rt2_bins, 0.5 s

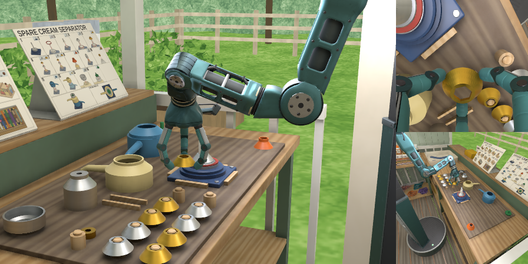R 403 -187 102, 0 0 -100, 14 99 0, 55, tips 0 -35 152, 32 18 153, -31 18 153. Base. Camera 546 991 491, -14 -96 -26, -99 15 0

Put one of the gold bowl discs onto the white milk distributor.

0 94 61 169 128 127 175 186 128 128 128 128 128 128 128 128 128 128 128 128
